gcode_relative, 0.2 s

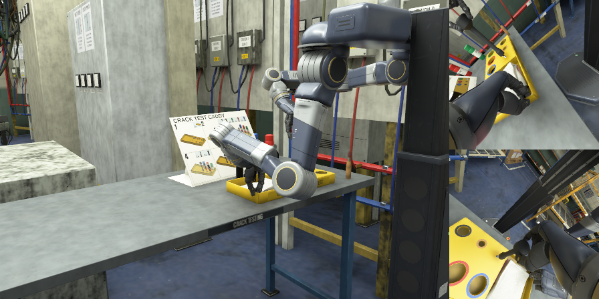R 364 13 207, -4 9 -100, -100 -9 3, 18, tips 16 25 124, 15 70 125, 6 45 63, -11 43 56, -22 42 51. L 341 227 38, 0 0 -100, 0 100 0, 0, tips 15 -40 123, 25 -53 126, 7 -53 125, -10 -42 57, -22 -42 52. Base. Camera -556 981 420, 80 -57 -20, -58 -81 -2

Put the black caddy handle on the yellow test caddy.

T1 G91 G1 X6.6 Y-2.1 Z-1.1 A-2.7 B1.3 C-0.1 S2.5
T2 G91 G1 X0.0 Y-0.3 Z0.1
